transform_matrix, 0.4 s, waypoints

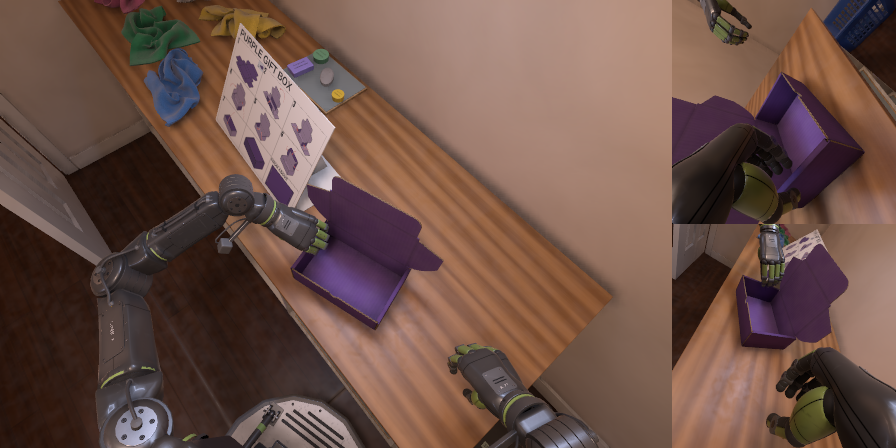R 409 -170 933, 1 1 -100, 60 80 2, 27, tips 15 26 125, 21 67 125, 4 68 125, -13 68 121, -27 70 109. L 505 241 845, 37 -8 -93, 1 100 -8, 24, tips 15 -27 124, 21 -67 125, 4 -67 125, -12 -68 122, -27 -70 109. Base. Camera 233 -17 1666, 38 25 -89, 56 -83 0
right matrix: -0.802 0.597 0.012 0.409 0.597 0.802 0.014 -0.170 -0.001 0.018 -1.000 0.933; gripper: 0.027; thumb: 0.015 0.026 0.125; index: 0.021 0.067 0.125; middle: 0.004 0.068 0.125; ring: -0.013 0.068 0.121; little: -0.027 0.070 0.109
left matrix: -0.929 0.012 0.370 0.505 -0.018 0.997 -0.078 0.241 -0.370 -0.079 -0.926 0.845; gripper: 0.024; thumb: 0.015 -0.027 0.124; index: 0.021 -0.067 0.125; middle: 0.004 -0.067 0.125; ring: -0.012 -0.068 0.122; little: -0.027 -0.070 0.109
base: 0.000 0.000 0.000

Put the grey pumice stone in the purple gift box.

right matrix: -0.803 0.596 0.012 0.409 0.596 0.802 0.015 -0.170 -0.001 0.019 -1.000 0.933; gripper: 0.026; little: -0.028 0.070 0.109
left matrix: -0.993 -0.103 0.050 0.490 -0.104 0.995 -0.005 0.240 -0.049 -0.010 -0.999 0.889; gripper: 0.025; index: 0.021 -0.068 0.125; middle: 0.004 -0.068 0.125
